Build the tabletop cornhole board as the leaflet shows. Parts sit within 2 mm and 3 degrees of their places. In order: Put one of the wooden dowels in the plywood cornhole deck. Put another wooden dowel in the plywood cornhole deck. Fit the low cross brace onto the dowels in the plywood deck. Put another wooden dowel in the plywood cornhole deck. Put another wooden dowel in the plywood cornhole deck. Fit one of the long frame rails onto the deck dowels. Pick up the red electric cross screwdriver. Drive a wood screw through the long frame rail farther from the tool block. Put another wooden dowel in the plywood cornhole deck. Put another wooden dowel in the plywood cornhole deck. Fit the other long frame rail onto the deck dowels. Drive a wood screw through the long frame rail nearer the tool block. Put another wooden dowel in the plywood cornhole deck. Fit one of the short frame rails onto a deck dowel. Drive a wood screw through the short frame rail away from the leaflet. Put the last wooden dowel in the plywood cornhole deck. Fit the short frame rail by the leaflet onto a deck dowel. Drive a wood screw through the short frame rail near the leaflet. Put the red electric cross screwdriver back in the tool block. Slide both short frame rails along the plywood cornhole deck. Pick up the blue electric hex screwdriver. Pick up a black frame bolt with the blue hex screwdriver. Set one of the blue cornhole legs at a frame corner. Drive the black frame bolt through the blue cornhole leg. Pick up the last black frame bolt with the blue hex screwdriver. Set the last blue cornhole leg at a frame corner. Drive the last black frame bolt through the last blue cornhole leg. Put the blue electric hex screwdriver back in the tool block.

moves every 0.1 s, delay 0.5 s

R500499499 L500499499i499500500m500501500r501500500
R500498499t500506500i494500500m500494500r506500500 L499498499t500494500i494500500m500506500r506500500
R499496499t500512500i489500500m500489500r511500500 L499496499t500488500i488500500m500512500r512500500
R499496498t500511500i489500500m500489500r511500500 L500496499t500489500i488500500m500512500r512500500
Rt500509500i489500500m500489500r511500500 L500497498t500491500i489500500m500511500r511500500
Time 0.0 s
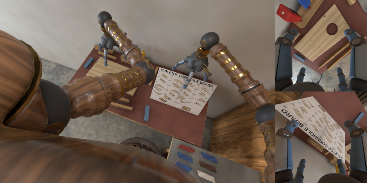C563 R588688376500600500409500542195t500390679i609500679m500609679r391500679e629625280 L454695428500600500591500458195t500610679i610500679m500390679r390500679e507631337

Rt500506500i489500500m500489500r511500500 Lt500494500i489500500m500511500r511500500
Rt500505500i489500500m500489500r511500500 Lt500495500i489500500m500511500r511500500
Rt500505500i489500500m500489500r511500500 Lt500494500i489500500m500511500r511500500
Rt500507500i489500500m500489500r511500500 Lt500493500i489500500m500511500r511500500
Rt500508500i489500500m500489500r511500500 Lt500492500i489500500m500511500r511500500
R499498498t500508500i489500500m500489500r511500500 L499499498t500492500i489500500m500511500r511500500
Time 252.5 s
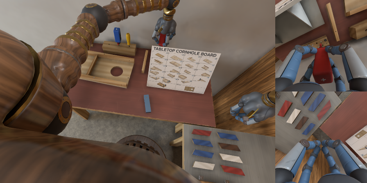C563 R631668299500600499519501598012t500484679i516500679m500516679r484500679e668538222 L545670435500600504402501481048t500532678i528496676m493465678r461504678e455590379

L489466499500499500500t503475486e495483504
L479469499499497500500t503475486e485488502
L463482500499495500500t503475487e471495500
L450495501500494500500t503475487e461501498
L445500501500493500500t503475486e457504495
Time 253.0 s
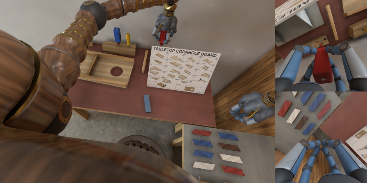C563 R631668299500600499519501598012t500484679i516500679m500516679r484500679e668538221 L545661434500600504402501481048t500532678i528496676m493465678r461504678e453584379

L446500501499493500500t503475486e460504493
L448499501499493500500t503474486e461504491
L448499500500493500500t503474486e463503491
L448500500500493500500t503475487i466501479e465503490
L448499500499493500500t503475487e466503488
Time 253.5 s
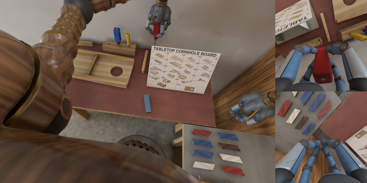C563 R631668299500600499519501598012t500484679i516500679m500516679r484500679e667538221 L527652435500600504404501473048t500532678i528496676m493465678r461504678e433582379

L447499500499493501500t503475487e468502487
L447499501500493501500t503474486e469502486
L448499501500493500500t503474486e469500485
L449499500500493500500t503474486
L448499500500493501500t503475486
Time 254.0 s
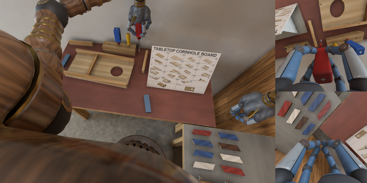C563 R631668299500600499519501598012t500484679i516500679m500516679r484500679e668538221 L498652436500600504408501460048t500532678i528495676m493465678r461504678e410584373

L448499500500493501500t503475486r541500475
L448499500500493500500t503474486e475499483
L449499500500493500500t503474486e477497484
L450498500500492500500t503475486e480498485
L456501500500493500500t503475486e484502486
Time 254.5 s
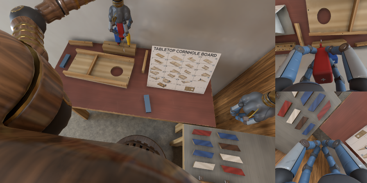C563 R631668299500600499519501598012t500484679i516500679m500516679r484500679e668538222 L469653437499600504415501448048t500532678i528495676m493465678r461504678e391585363

L470507500500496501500t503475486e492504492
L486511499t503475486e499504498
L496507499t503475486
Lt503475486
Lt503475486
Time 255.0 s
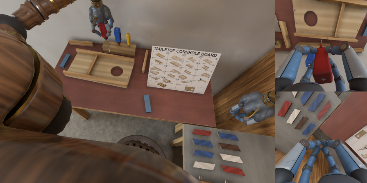C563 R631668299500600499519501598012t500484679i516500679m500516679r484500679e668538222 L441653438499600503423501436048t500532678i528495676m493465678r461504678e377585352

Lt503475486
Lt503475486
Lt503475486m503535481
Lt503475486
Lt503475487i466502479
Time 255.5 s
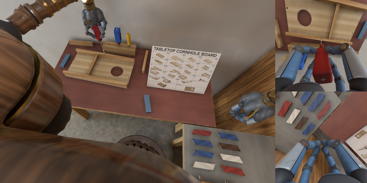C563 R631668299500600499519501598012t500484679i516500679m500516679r484500679e668538222 L435657438498600503424500435048t500532678i528495676m493465678r461504678e375587350

Lt503475487
Lt503475486
L501497498t503475486
L502497498t503475486
Lt503475486
Lt503475486
Lt503475486
Lt503475486
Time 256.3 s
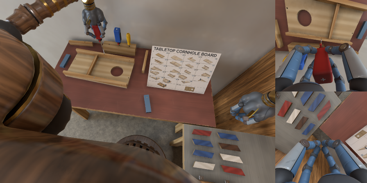C563 R631668299500600499519501598012t500484679i516500679m500516679r484500679e668538222 L435657438498600503424500435048t500532678i528495676m493465678r461504678e376587351

L500499498t503475486
L499499497t503475486
L498499497501500499500t503475486
Lt503475486
Lt503475486
Lt503475486
Lt503475486
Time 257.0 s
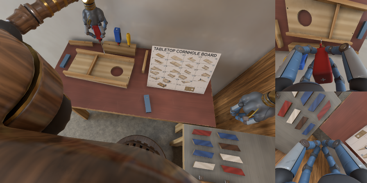C563 R631668299500600499519501598012t500484679i516500679m500516679r484500679e668538222 L435657438498600503424500435048t500532678i528495676m493465678r461504678e375587350

Lt503475486
L500498499500500501500t503475486
Lt503475486
Lt503475486
Lt503475486
Lt503475486
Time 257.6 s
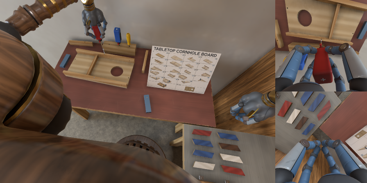C563 R631668299500600499519501598012t500484679i516500679m500516679r484500679e668538222 L435658438499600503424501435048t500532678i528495676m493465678r461504678e375587350

Lt503475486
L500499499t503475486
L500502499t503475486
L500504499t503475486
L500504499t503475486
L500502499t503475486
L501500498t503475486
L501498498t503475486
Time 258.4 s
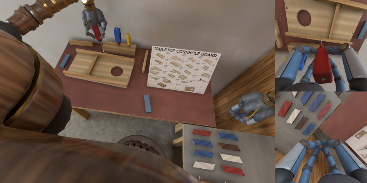C563 R631668299500600499519501598012t500484679i516500679m500516679r484500679e668538222 L435658438498600503424501435048t500532678i528495676m493465678r461504678e375588350

Lt503475486
Lt503475486
L500499499t503475486
L500507499t503475486
L500515498t503475486
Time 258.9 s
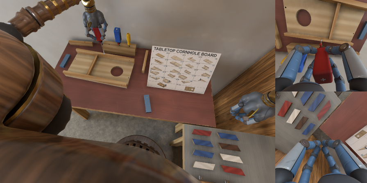C563 R631668299500600499519501598012t500484679i516500679m500516679r484500679e668538222 L435660438498600503424501435048t500532678i528495676m493465678r461504678e376589350

L500516498t503475486
L500512499t503475486
L500508499t503475486
L501505498t503475486e503500503
L501504498t503475487
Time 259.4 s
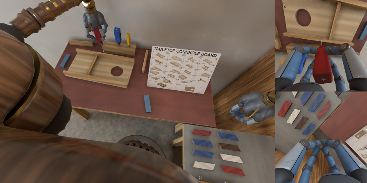C563 R631668299500600499519501598012t500484679i516500679m500516679r484500679e668538222 L435664438498600503424501435048t500532678i528495676m493465678r461504678e376591350

L500507498t503475487
Lt503475487r541500476
L500507499t503475487i467503479
Lt503475487
L499507499t503475487
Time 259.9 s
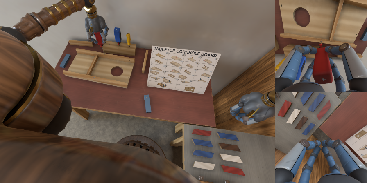C563 R631668299500600499519501598012t500484679i516500679m500516679r484500679e668538222 L435669438498600504424501435047t500532677i528495676m492465678r461504678e376593350

L499508499t503475487
Lt503475487m505535482r542499476
Lt503475487i468504480
Lt503475487m506535482r542498476
Lt503475487
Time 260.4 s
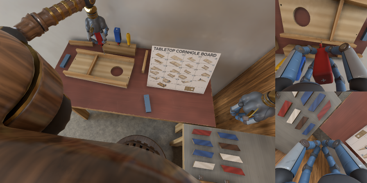C563 R631668300500600499519501598012t500484679i516500679m500516679r484500679e668538223 L435669439498600504425501434047t500532677i527495676m491465678r460504678e377593350

L499507498t503475487i468505480
L499508498t503475487
Lt503475487
Lt503475487m507535482r542497476
L500508499t503475487
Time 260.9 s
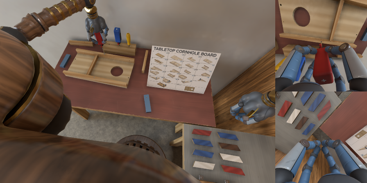C563 R631668300500600499519501598012t500484679i516500679m500516679r484500679e668538223 L435670439498600503425500434047t500532677i527494676m491465678r460505678e377593351

Lt502475487
Lt500475486i469505480m509538478r541496478
hold
L499508499
hold
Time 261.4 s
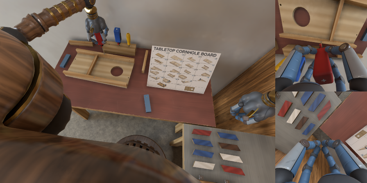C563 R631668300500600499519501598012t500484679i516500679m500516679r484500679e668538223 L435670439498600504425501434047t500532677i527495676m491465678r460504678e377594350

L500508498
hold
hold
L499508499
hold
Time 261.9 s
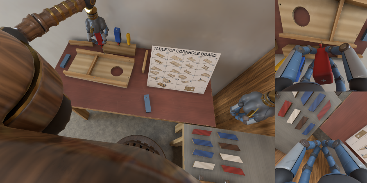C563 R631668300500600499519501598012t500484679i516500679m500516679r484500679e668538223 L435670439498600504425501434047t500532677i527495676m492465678r460504678e377594351

Lt500475487m507538479
hold
hold
hold
hold
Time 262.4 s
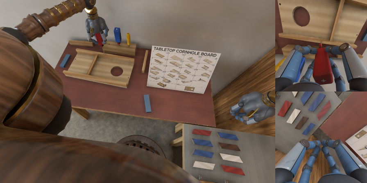C563 R631668300500600499519501598012t500484679i516500679m500516679r484500679e668538223 L435671439498600504425500434047t500531677i527495676m492465678r460504678e377594351

hold
hold
hold
hold
hold
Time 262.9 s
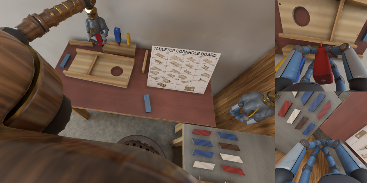C563 R631668300500600499519501598012t500484679i516500679m500516679r484500679e668538223 L435671439498600503425500434047t500531677i527494676m492465678r460504678e377594350

hold
hold
L500507498
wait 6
L500498498
L500488498
L500475498
L502465493i467503480m504537479r541498478e496481503
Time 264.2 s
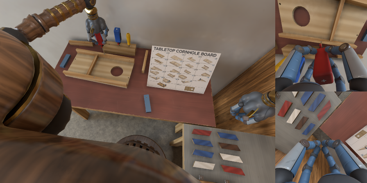C563 R631668300500600499519501598012t500484679i516500679m500516679r484500679e668538223 L435671439497600504425500434047t500531677i527494676m491465677r460504678e377594350

L507466478500502500500
L513471464500503500500
L516476457500503500500i467502479m502537479r540500478
L517479456500503500500
L517481456499503500500e491497491
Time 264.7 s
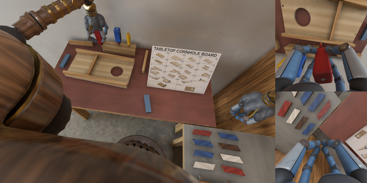C563 R631668299500600499519501598012t500484679i516500679m500516679r484500679e669538221 L435662437498600503424501434048t500532678i529496676m494465678r461503678e375589349

L517481456499503500500e492494493
L517481456499503499500e493495493
L516480455499503499500i467501479m502537479r540500478e494495494
L516480456499503500500
L516481458499503500500e497486500
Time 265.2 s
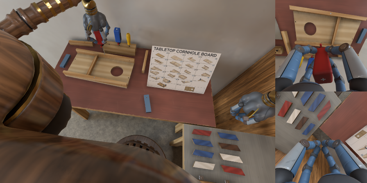C563 R631668299500600499519501598012t500484679i516500679m500516679r484500679e669538222 L443649415498600505421501439048t500532678i529496677m494465678r461503678e367587342

L513485467498503500500e497474503
L509490476e498479503
L505494487e501492503
Le501499502
hold
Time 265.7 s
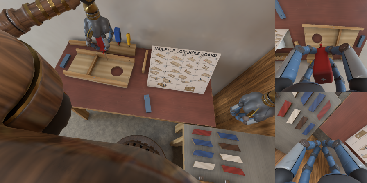C563 R631668299500600499519501598012t500484679i516500679m500516679r484500679e669538222 L452639392498600505417501444047t500532678i528496676m493465678r461504678e363582338

Lt501474486i467500479m502537479r540501478
hold
hold
B500501502
B501504508
